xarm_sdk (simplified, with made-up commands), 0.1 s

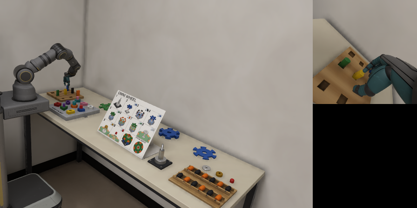R 505 229 917, -1 0 -100, 7 100 0, 25, tips 13 13 104, 12 66 105, 6 36 62. Base. Camera -680 -1651 1597, 74 58 -33, 65 -75 13
arm.set_servo_cartesian([504.9, 229.4, 916.6, -179.8, -0.5, 175.7])
arm.set_gripper_position(267)
arm.move_thumb(12.7, 13.0, 104.3)
arm.move_index(12.5, 65.7, 105.4)
arm.move_middle(5.5, 36.2, 62.5)
base.move(0.0, 0.0, 0.0)

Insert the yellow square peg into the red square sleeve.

arm.set_servo_cartesian([521.6, 275.6, 902.9, -180.1, -0.1, 179.3])
arm.set_gripper_position(275)
arm.move_thumb(12.8, 12.8, 104.3)
arm.move_index(13.2, 65.8, 105.4)
arm.move_middle(5.5, 36.2, 62.6)
base.move(-0.2, 0.2, 0.0)
